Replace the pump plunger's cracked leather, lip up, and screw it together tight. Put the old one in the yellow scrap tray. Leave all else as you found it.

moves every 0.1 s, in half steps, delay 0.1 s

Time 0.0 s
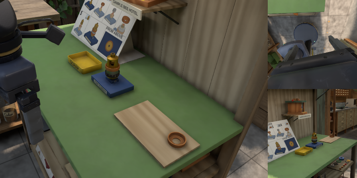C536 R452580328500600499576500436110e371501332

hold
B504496500
B513487500
B523477500
B528471500
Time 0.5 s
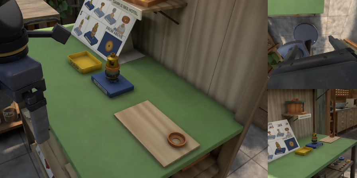C536 R459579329500600500576499436110e378501333

B526473500
B518482500
hold
hold
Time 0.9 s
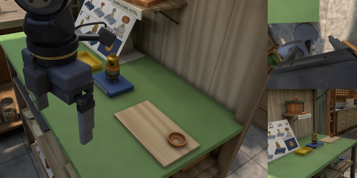C536 R472580330500600500576500436110e389501333

hold
hold
hold
R503504527500512500500
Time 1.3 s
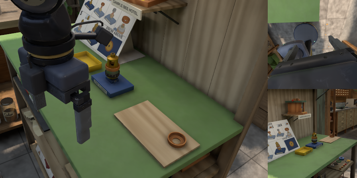C536 R471580330500600500576500436110e389501333

R504506558500524500494
R507510585500534500500
R509512603500542500500
R509514614501548502500
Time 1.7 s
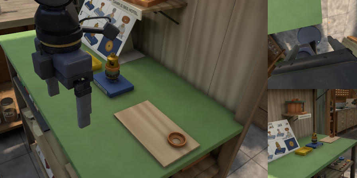C536 R472582347500600499559499419104e393501332

R509514614502548499495
R509514614502548499500
R509512616502548499500
R511514615503548501500
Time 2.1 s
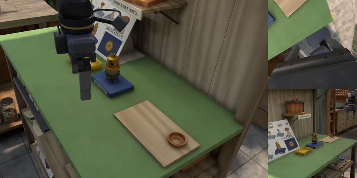C536 R474585372500600499526499403099e402501336

R509514614503548501495
R509514614502548499500
R509514616502548499500
R509514616502548499500
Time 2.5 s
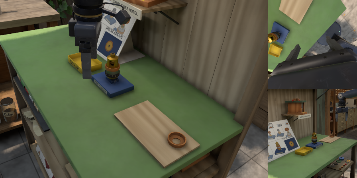C536 R476588397500600499490499401094e414503347

R511514613502548499495
R511514613502548499500
R511514613502546499500
R510516611502546499500
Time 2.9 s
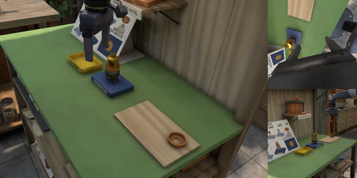C536 R478591422500600499456499410089e423510362

R510518611502546499496
R510522611503546501500
R508524605502546499500
R507522585500540500500
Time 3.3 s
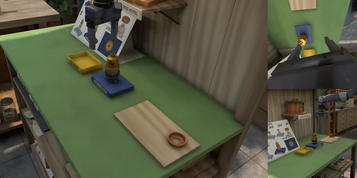C536 R480595443500600499431499428085e429518375

R504518560500530500500
R504510530502516499500
R501502508
hold
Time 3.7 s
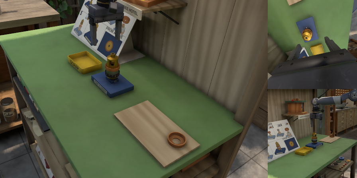C536 R481598454500600499418500442085e433527386

hold
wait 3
R501496496
hold
hold
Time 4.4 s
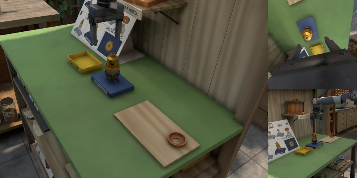C536 R481598454500600500419500442085e433527386

hold
R511516502500502500495
R524536508500502500485
R527554510
R522564509500500500488
